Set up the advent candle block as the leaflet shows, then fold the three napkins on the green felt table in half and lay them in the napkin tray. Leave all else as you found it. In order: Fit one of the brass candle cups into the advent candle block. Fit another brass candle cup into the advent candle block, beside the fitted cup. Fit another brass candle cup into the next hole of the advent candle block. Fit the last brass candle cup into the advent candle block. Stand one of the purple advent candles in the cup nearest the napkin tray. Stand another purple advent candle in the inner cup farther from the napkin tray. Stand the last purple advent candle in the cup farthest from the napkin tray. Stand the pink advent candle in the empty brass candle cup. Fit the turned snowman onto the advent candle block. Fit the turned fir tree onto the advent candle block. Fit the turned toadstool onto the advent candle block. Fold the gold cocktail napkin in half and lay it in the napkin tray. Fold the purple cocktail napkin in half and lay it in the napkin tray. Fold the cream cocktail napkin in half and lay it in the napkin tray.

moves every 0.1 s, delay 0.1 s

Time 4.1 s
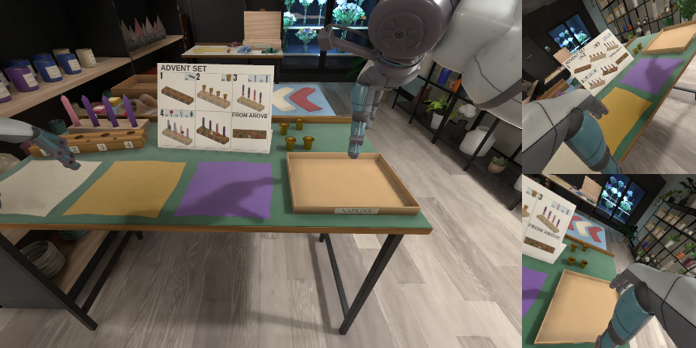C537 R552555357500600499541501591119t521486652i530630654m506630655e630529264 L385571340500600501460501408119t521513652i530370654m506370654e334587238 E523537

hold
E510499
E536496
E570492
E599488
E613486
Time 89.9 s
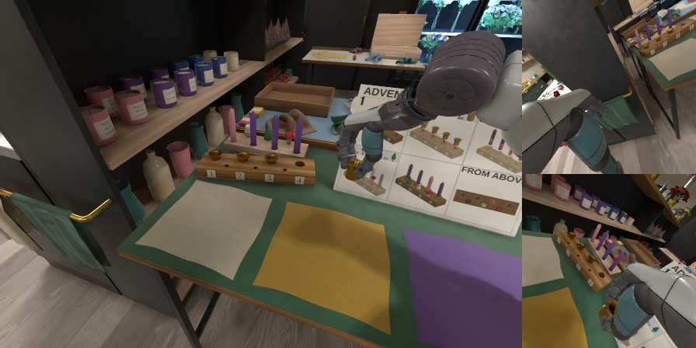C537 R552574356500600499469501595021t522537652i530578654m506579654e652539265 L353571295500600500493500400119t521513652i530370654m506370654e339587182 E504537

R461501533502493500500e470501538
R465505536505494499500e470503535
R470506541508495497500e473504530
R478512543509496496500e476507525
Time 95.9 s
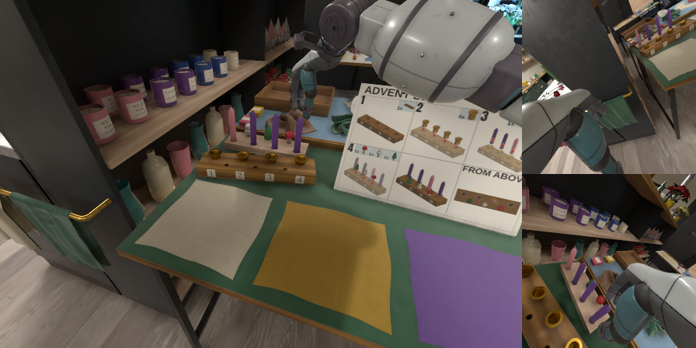C537 R531561409499600499477501597048t521524653i530593655m506592655e615532303 L353570295500600501493501400119t521513652i530370654m506370654e339587183 E504537

R501510520
R501508510
hold
hold
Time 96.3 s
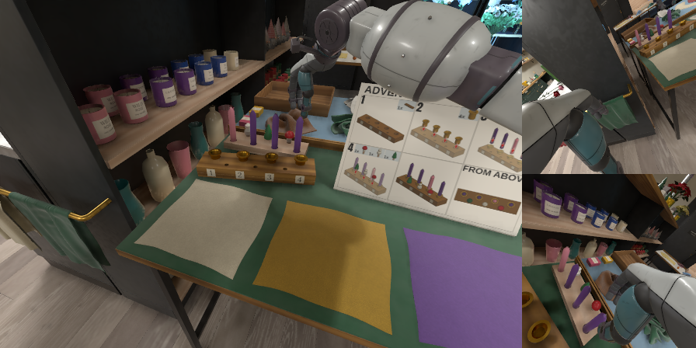C537 R531564418500600499477500597048t521524653i530593655m506592655e609532306 L353570295500600501493501400119t521513652i530370654m506370654e339587183 E504537

hold
hold
R500506501
R500512501500501499500t500502500i500498500m500498500
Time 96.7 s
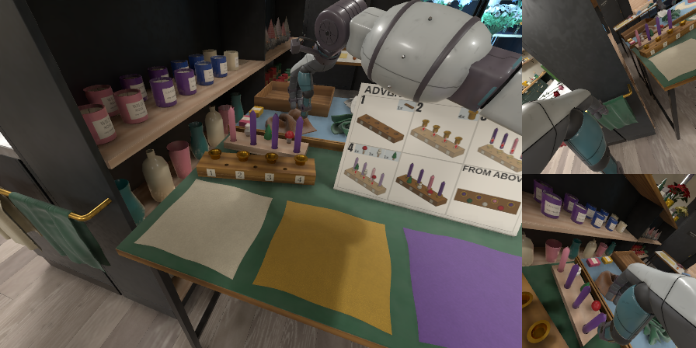C537 R531564418500600500477500597048t521524653i530593655m506592655e609532306 L353570295500600501493501400119t521513652i530370654m506370654e339587183 E504537

R501519500m500499500
R500522500t500507499i500496499m500498499
R501525500t500502500i500497500m500498500
R500525500t500503500
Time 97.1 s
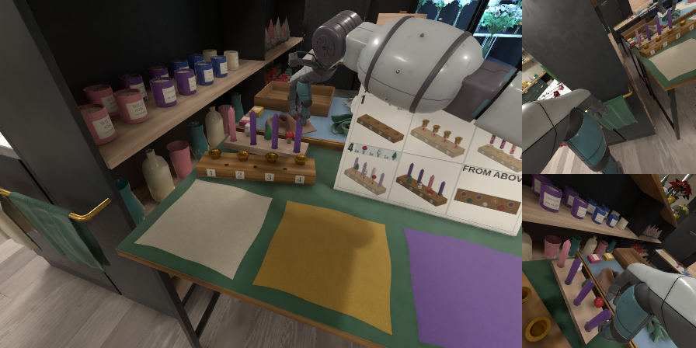C537 R531571418501600500478500598044t522527653i530590654m506591654e610535306 L353570295500600501493501400119t521513652i530370654m506370654e339587183 E504537

R500520500t500499500i500500501e503508497
R500514500t500501500i500499500e502505498
R500506500t500499500m500499500e501501499
hold
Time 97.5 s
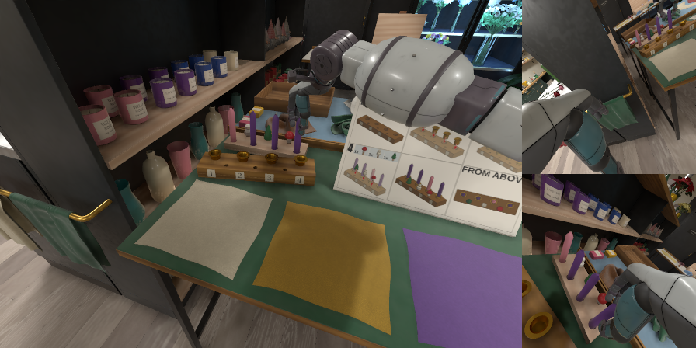C537 R531580418501600500478500598040t522528653i529588655m506589654e610540305 L353571295500600501493501400119t521513652i530370654m506370654e339587183 E504537

hold
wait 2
Rt500503500i500497500m500497500
Rt500507500i500493500m500493500
Rt500510500i500490500m500490500
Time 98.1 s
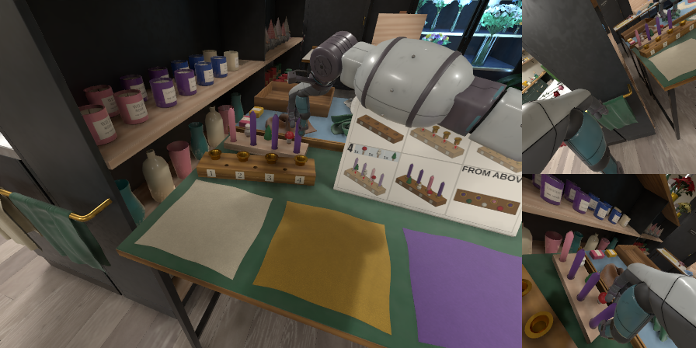C537 R531580418501600500478500598037t522529653i529586655m506587654e610540305 L353571295500600501493501400119t521513652i530370654m506370654e339587183 E504537

Rt500511500i500489500m500489500
Rt500504500i500499500m500497500
Rt500503499i500497499m500498499
Rt501509498i500493498m500496499
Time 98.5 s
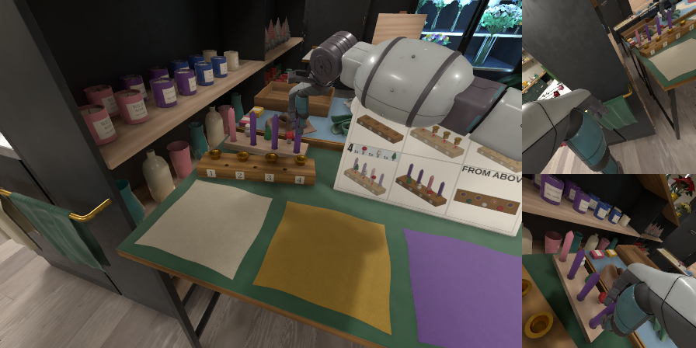C537 R531580418501600500478500598018t522539653i529577655m506577655e610540305 L353571295500600501493501400119t521513652i530370654m506370654e339587183 E504537

Rt501515496i500488497m500494498
Rt501512497i500492498
Rt501512497i500492498
Rm501495499
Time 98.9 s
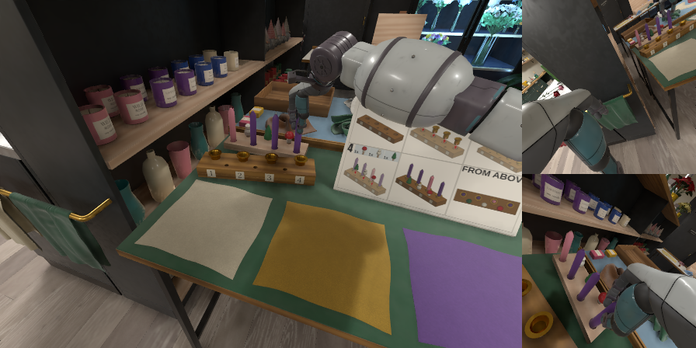C537 R531580418501600500478500598012t522542653i530573654m506575654e610540305 L353571295500600501493501400119t521513652i530370654m506370654e339587183 E504537

Rt501512496
Rt501513496i499491497m500494498
Rt501514496
hold
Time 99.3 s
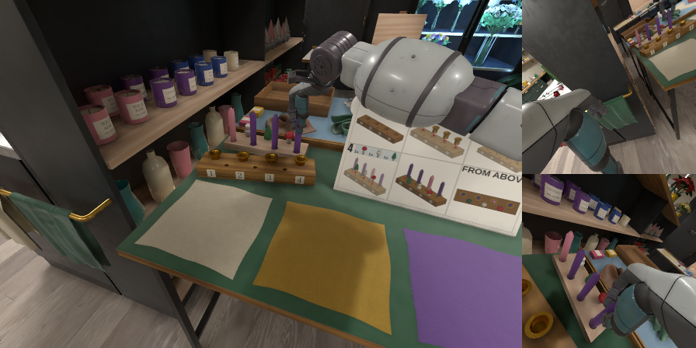C537 R531580418501600500478500598012t522542653i530573654m506575654e610540305 L353571295500600501493501400119t521513652i530370654m506370654e339587183 E504537

R500499500i500491497
R500493500m501494498
R500485500
R500476500
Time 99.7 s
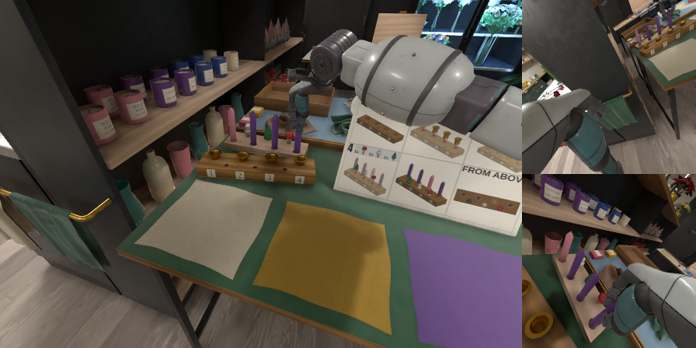C537 R531579418501600500478500598011t522542653i530573654m505575654e610539305 L353571295500600501493501400119t521513652i530370654m506370654e339587183 E504537

R500472499
R500467497t501513496e500483499
R500467492500499500500e503482498
R500475482500496500500e511488493
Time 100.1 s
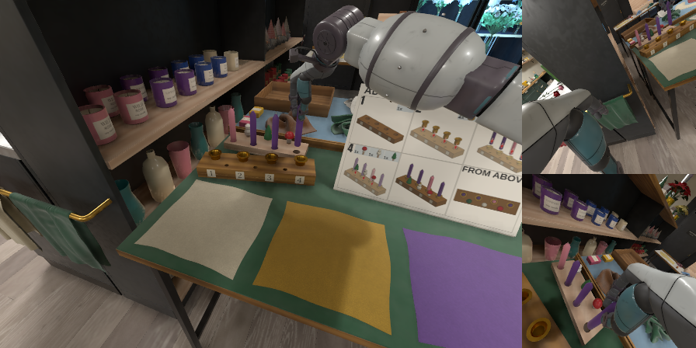C537 R531567417501600500478500598011t522542653i530573654m506575655e610535306 L353571295500600501493501400119t521513652i530370654m506370654e339587182 E504537

R500486472500492501500t501512497i499492498e519498489
R501494466500490501500e524502485
R502500464500491501500
R500503466500493501500t501512496i500493497m500495498
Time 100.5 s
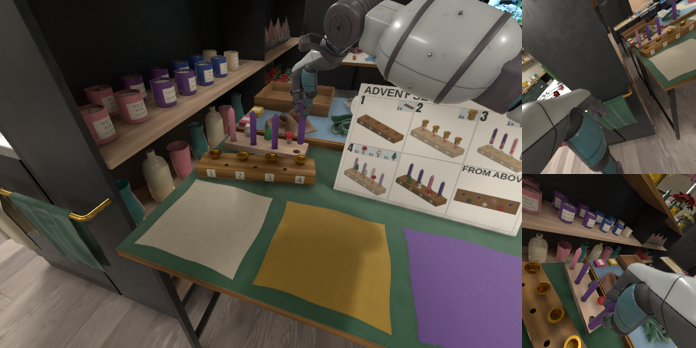C537 R531561406500600501468499595012t522542653i529573655m506575654e616532301 L353571295500600501493501400119t521513652i530370654m506370654e339587183 E504537

R500506471501494501500t501511497i500494498m500496498
R499507478t501510497
R500507484500498501500
R500505491
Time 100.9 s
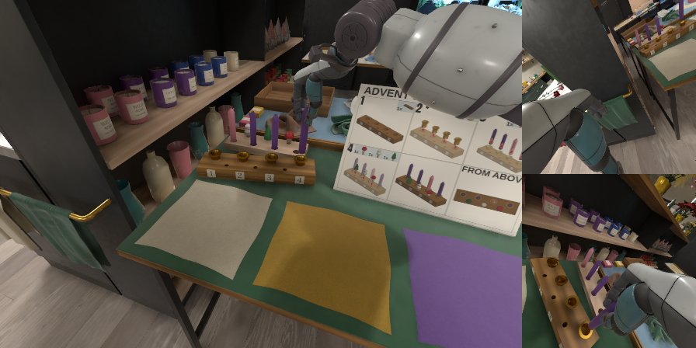C537 R531563396499600503462497592012t522542653i530573654m505575654e625535296 L353571295500600501493501400119t521513652i530370654m506370654e339587183 E504537

R500502497500499500500
hold
hold
hold
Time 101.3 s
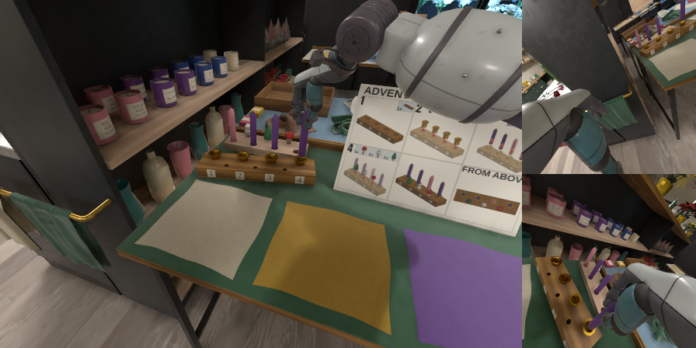C537 R531564394499600503461497592012t522542653i530573654m505575654e626536294 L353571295500600501493501400119t521513652i530370654m506370654e339587183 E504537

R501501501499500500500
R500503502498500500500
R500505503497500501500
R499506503
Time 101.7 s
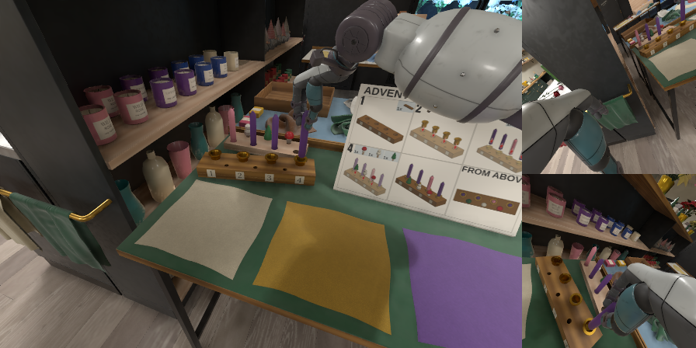C537 R531565394499600501461498592012t522542653i530573654m505575654e625536295 L353571295500600501493501400119t521513652i530370654m506370654e339587183 E504537

R500507502499500500500e499500501
R500508500
R500508500
R500508500
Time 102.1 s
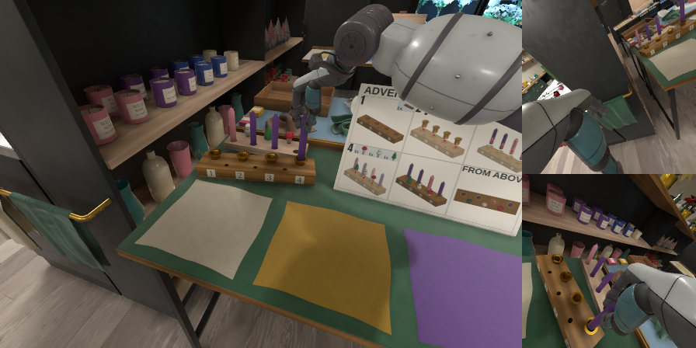C537 R531567395498600500461500592012t522542653i530573654m505575654e625537295 L353571295500600501493501400119t521513652i530370654m506370654e339587183 E504537

R500508500
R500508500
R500508500
R500507500
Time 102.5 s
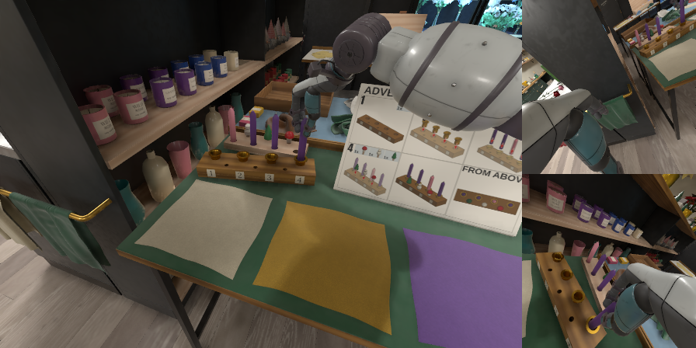C537 R531571395498600500461500592012t522542653i530573654m505575654e625538295 L353571295500600501493501400119t521513652i530370654m506370654e339587183 E504537

R500505500
R500503500
hold
hold
